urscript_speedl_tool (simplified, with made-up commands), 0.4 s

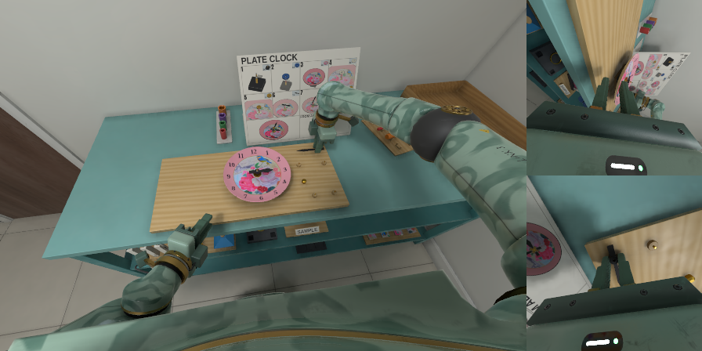R 197 548 497, 1 100 -1, 9 -1 -100, 15. L -147 502 192, 25 44 86, 14 -90 42, 20. Base. Head -8 56. Camera 581, 0 83 56, 100 0 0

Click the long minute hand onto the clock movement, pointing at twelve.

right: speedl(in_tool([0.000, 0.000, -0.107, 0.00, 0.00, 0.00]), a=5)
right: rq_move(239)
left: speedl(in_tool([0.000, 0.000, 0.000, 0.00, 0.00, 0.00]), a=5)
left: rq_move(208)
set_base([0.000, 0.000, 0.000])
set_head([0.00, 0.00])
